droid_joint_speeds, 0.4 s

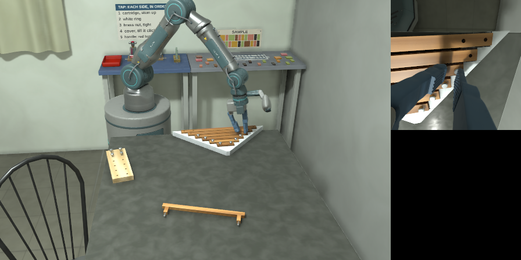R joints -34 32 107 5 31 70, 493 326 798, 11 13 -99, 64 75 17, 19. Torso joints 51. Base. Camera 1700 -596 1584, -77 43 -46, 48 88 0

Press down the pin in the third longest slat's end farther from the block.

[0.00, 0.02, 0.00, 0.00, -0.02, 0.00, 0.79, 0.000, 0.000, 0.000, 0.000]
